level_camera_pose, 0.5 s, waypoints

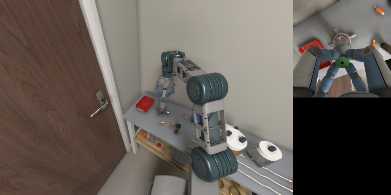R 118 547 570, 0 100 0, -21 0 -98, 25, tips 0 -21 156, 21 0 157, 0 23 157, -23 0 157. Base. Camera 722, 0 71 70, 100 0 0
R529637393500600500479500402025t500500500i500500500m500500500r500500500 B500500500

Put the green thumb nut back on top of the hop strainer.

R529637393500600500478500402010t500512495i477500488m500479489r522500488
